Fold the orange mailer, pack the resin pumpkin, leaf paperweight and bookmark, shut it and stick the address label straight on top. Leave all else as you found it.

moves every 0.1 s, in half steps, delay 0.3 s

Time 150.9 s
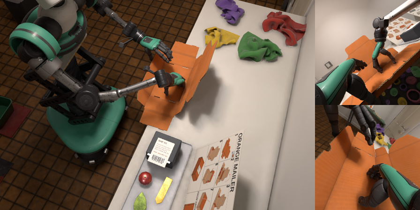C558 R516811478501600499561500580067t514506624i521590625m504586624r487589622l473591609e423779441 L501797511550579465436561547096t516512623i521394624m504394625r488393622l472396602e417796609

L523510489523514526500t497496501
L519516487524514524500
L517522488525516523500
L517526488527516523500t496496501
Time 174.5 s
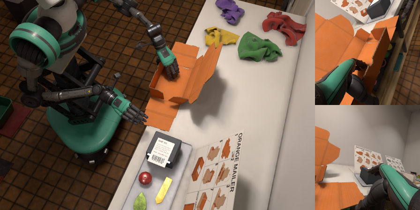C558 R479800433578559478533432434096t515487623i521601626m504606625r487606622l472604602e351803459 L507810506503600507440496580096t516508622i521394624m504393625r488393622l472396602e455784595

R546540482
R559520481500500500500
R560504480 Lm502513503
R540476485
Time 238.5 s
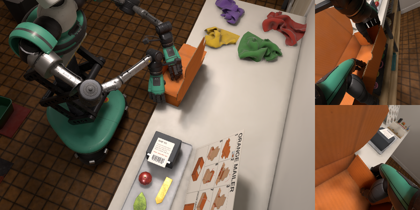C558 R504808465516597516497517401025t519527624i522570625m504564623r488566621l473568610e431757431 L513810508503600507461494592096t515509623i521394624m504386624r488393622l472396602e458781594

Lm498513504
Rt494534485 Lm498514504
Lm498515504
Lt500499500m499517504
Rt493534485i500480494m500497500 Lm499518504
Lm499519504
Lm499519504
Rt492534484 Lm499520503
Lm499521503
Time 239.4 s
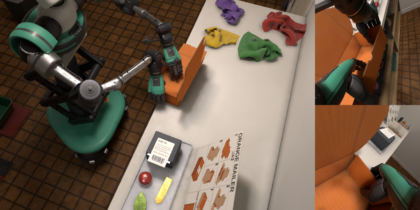C558 R504808465516597517497517402025t519527624i521570625m504564623r488566621l473568610e431757431 L513810507503600507461495592096t515508623i521394624m504388624r488393622l472396602e458781594

Lm499522503
Rt491534484 Lm499523503
hold
Lm499524503
Lm499525503
Lt500499500
Rt490534484 Lm500526503
hold
Lm500526503
hold
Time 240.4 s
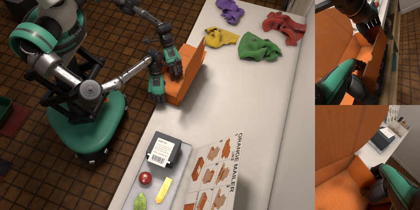C558 R505808465516597517497517402025t518527624i522570625m504564623r488566621l473568610e431757431 L513810507503600507461495592096t516508623i521394624m503392624r488393622l472396602e458781594

Lm500525503
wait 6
Lm501521503
Lm501520503
Lm501519503
hold
Lm501518502
hold
Lm501517502
hold
Lm501516502
hold
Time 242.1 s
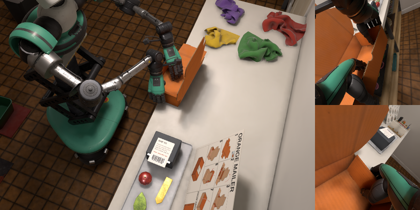C558 R505808465516597517496517402025t518527624i522570625m504564623r488566621l473568610e431757431 L513810507504600507460495592096t516508623i521394624m504396625r488393622l472396602e458781594

Lm500515502
Lm500515503
Lm500514503
hold
hold
Lm501514503
Lm501513503
hold
hold
Lm500512503
hold
hold
Lm500511503
hold
hold
hold
Lm501510502
hold
hold
Lm500510503
hold
Lm500509503
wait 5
R498512495493496506500 Lm500509503
R501514494488496508500i500481495m501497500 Lm500508503
R501514494485496508500
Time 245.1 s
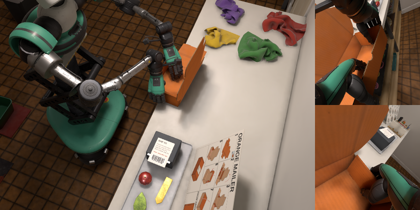C558 R505808465516597517496517402025t518527624i522570625m504564623r488566621l473568610e431757431 L513810508503600507460495592096t516508623i521394624m504394625r488393622l472396602e458781594

R503516493485496508500 Lt499500500
R504518491485496508500
R507518490483496508500 Lm501509503
R508520488482496509500
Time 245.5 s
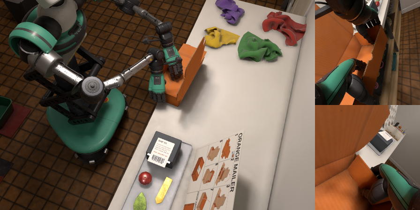C558 R505808466512599509497509400024t518528623i522570625m505564624r488566621l473568610e433756434 L513810508503600507460495592096t516508623i521394624m504393625r488393622l472396602e458781594

R509520486482496509500
R509522485483498508500t502533486i498480494m499494497 Lm501510503
R509522485481496507500
hold
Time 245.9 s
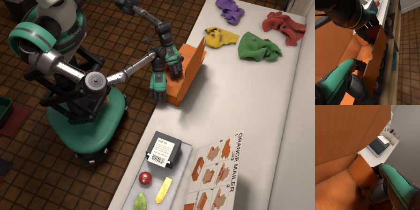C558 R505809466507600499497499400024t517529623i522571625m505565625r488566621l473568610e435755439 L513810508504600507460495592096t516508623i521394624m503392625r488393622l472396602e458781594

R508522482492498503500 Lm502512503
hold
hold
hold
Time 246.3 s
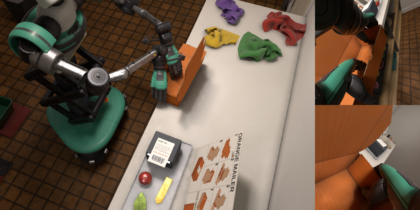C558 R505809466504600492499492400023t517530622i519572625m503565625r488566621l473568610e437754444 L513810508504600507460495592096t516508623i521394624m503392625r488393622l472396602e458781594

Lm502513502
hold
hold
Lm502514503
hold
hold
hold
Lm502515503
hold
hold
hold
Lm502516503
Lt499499500
hold
Lm502517503
hold
hold
hold
Lm503518503
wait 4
Lm502519503
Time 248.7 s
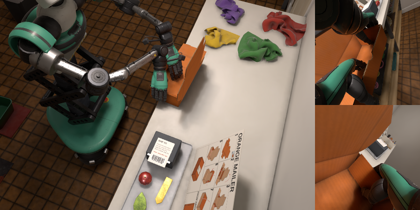C558 R505809466504600492499492400023t517530622i519572625m503565625r488566621l473568610e437754444 L513810508504600508460494591096t516508622i521394624m504392625r488393622l472396602e458781594

hold
hold
hold
hold
Lm502519503
hold
Lm502520503
hold
hold
hold
hold
hold
hold
Lm501520503
hold
Lm501521503
hold
Lm502521503
hold
hold
hold
hold
hold
Lm502521502
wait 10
Lm503521502
hold
hold
Lm502520502
hold
hold
hold
Lm501518502
Lm501517503
Rt502528489i501481494m501495497
R506518483498502499500t501513496i501491498m500498499 Lm501516503
R507512485504504495500t500499500i500501500m500501500 Lm501515503
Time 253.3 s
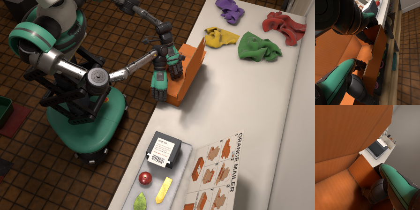C558 R505809466504600492499492400023t517530622i519572625m503565625r488566621l473568610e437754444 L513810508503600508460494591096t515508622i521394624m505396625r488393622l472396602e458781594

R505508489510506493500r500501500l500501500
R505502494512508492500t500499500i500502500m500502500r500502500l500502500 Lm501514503
R504498497514508493500i500503500m500503500r500503500l500503500 Lt500500501m500512502
R504494500515506492500t500499500i500504500m500504500r500505500l500505500e492496479 Lt500500501
R504486497515506487500t499491501i500509500m500511501r500512500l500512500 Lt500499500m500510502
